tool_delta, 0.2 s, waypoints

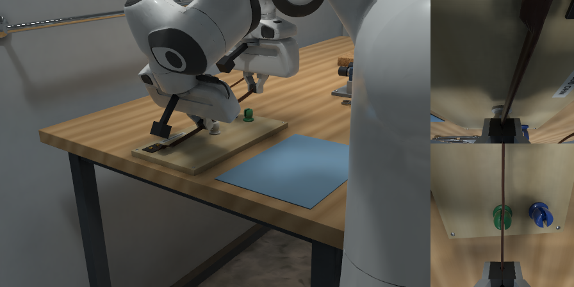R 76 260 1011, 0 100 0, -72 0 69, 1. L -35 298 896, 30 89 34, -75 0 66, 1. Camera 341, -1 36 93, 100 4 0

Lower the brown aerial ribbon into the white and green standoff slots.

R496500504500502500499 L500500501501501500499
